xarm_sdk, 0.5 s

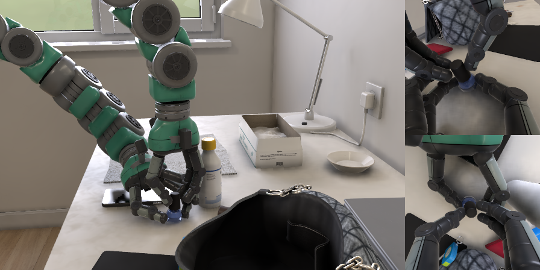R 668 -386 53, 1 0 -100, 99 15 1, 17, tips 0 -19 145, 12 13 146, -12 15 147. L 651 -385 18, 8 -92 -37, -98 -1 -20, 36, tips 0 12 142, 12 -52 146, -12 -29 148. Camera 408 -1041 390, 41 86 -30, 90 -44 -2
right.set_servo_cartesian([668.4, -386.3, 52.8, 179.5, -0.2, 98.7])
right.set_gripper_position(111)
right.move_thumb(0.0, -19.3, 145.4)
right.move_index(11.5, 13.4, 145.8)
right.move_middle(-11.5, 15.4, 146.7)
left.set_servo_cartesian([651.2, -385.3, 18.1, -151.3, -64.9, -116.0])
left.set_gripper_position(241)
left.move_thumb(0.0, 12.0, 142.5)
left.move_index(11.5, -52.5, 146.2)
left.move_middle(-11.5, -29.1, 147.6)

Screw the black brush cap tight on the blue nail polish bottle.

right.set_servo_cartesian([668.4, -383.9, 49.6, 179.9, -0.1, 98.7])
right.set_gripper_position(68)
right.move_thumb(0.0, -20.2, 145.2)
right.move_index(11.5, 8.5, 146.7)
right.move_middle(-11.5, 5.9, 146.8)
left.set_servo_cartesian([649.9, -387.9, 19.0, -150.6, -64.2, -117.3])
left.set_gripper_position(140)
left.move_thumb(0.0, -1.1, 136.7)
left.move_index(11.5, -51.1, 146.5)
left.move_middle(-11.5, -3.7, 139.6)
